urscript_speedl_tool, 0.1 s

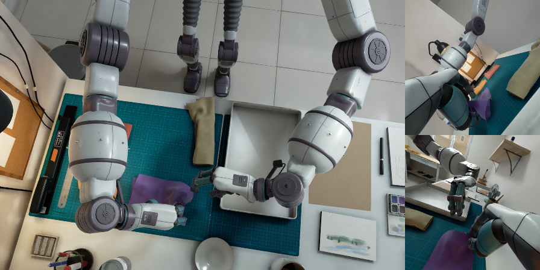R -87 938 48, 19 97 16, 95 -15 -27, 0, tips 23 52 150, 30 71 153, 6 70 152. L 20 934 109, -56 81 -18, 81 49 -33, 39, tips 21 -28 153, 30 -88 154, 6 -88 155. Base. Camera 1038, 1 96 29, 100 -1 0

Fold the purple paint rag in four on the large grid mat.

speedl(in_tool([0.004, -0.005, 0.002, -0.44, -0.15, -0.11]), a=5) # right
rq_move(255) # right
set_thumb([0.000, 0.000, 0.000]) # right
set_index([0.000, 0.000, 0.000]) # right
set_middle([0.000, 0.000, 0.000]) # right
speedl(in_tool([0.000, 0.000, 0.000, 0.00, 0.00, 0.00]), a=5) # left
rq_move(171) # left
set_thumb([0.000, 0.000, 0.000]) # left
set_index([0.000, 0.000, 0.000]) # left
set_middle([0.000, 0.000, 0.000]) # left
set_base([0.000, 0.000, 0.00])
